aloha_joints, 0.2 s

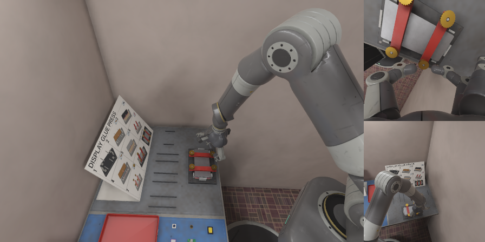R joints -6 43 -20 116 25 29 -20, 523 -90 66, 0 0 -100, 90 -43 0, 32, tips 0 -29 157, 30 124 158, 0 26 160, -30 122 159. Torso joints 843. Base. Camera 274 421 810, 49 -53 -70, -72 -70 3
[-0.112, 0.756, -0.350, 2.033, 0.440, 0.515, -0.356, 0.21, 0.000, -0.029, 0.157, 0.030, 0.124, 0.158, 0.000, 0.026, 0.160, -0.030, 0.122, 0.159, 0.843, 0.000, 0.000, 0.000]

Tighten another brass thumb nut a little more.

[-0.105, 0.768, -0.342, 2.029, 0.452, 0.503, -0.355, 0.20, 0.000, -0.027, 0.157, 0.030, 0.125, 0.157, 0.000, 0.025, 0.160, -0.030, 0.125, 0.156, 0.843, 0.000, 0.000, 0.000]
